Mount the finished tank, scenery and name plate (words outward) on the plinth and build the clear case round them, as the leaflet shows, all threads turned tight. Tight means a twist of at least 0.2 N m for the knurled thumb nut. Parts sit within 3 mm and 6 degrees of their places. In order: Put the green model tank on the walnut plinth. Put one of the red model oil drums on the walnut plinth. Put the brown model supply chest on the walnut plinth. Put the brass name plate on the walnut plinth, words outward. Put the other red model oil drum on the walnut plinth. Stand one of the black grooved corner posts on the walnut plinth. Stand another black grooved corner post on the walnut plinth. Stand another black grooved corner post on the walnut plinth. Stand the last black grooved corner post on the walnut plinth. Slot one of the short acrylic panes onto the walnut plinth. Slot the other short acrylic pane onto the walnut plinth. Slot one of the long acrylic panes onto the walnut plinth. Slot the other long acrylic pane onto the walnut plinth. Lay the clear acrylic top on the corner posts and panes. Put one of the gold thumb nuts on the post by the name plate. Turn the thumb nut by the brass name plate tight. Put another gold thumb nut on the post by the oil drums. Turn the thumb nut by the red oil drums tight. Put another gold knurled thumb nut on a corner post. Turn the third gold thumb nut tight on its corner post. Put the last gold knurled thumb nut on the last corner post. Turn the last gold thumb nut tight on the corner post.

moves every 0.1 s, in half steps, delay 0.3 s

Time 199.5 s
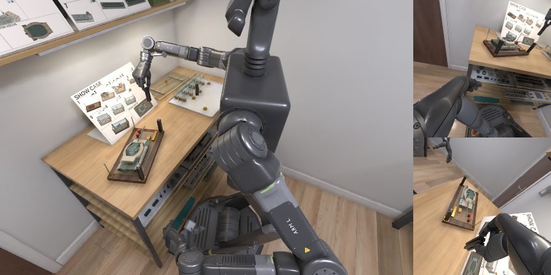C544 R414650486499600499464499407004t515533624i516560625m506544566r490541559l480538554e495613505 L482690323531566568595479477096t515512623i521394624m504394625r487393622l472396602e565639281

R442500409500474500500
R457508429500480502500
R472514453500488502500
R488512481
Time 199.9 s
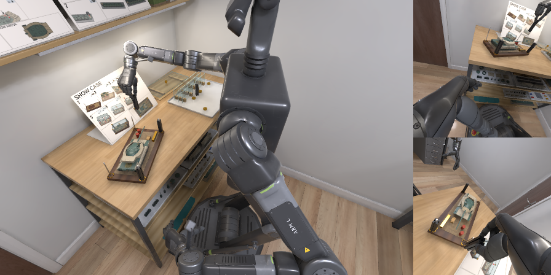C544 R402650467500600498483498402004t515533624i516560625m506544566r490541559l480538554e478612492 L482690323531566568595479477096t515512623i521394624m504394625r487393622l472396602e565639281

R495504495500498500500
hold
hold
hold
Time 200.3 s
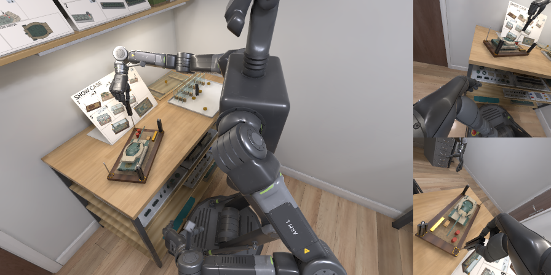C544 R399652461499600498488498401004t515533624i516560625m506544566r490541559l480538554e474612487 L482690323531566569595479477096t515512623i521394624m504394625r487393622l472396602e565639281

hold
hold
R502500504
hold
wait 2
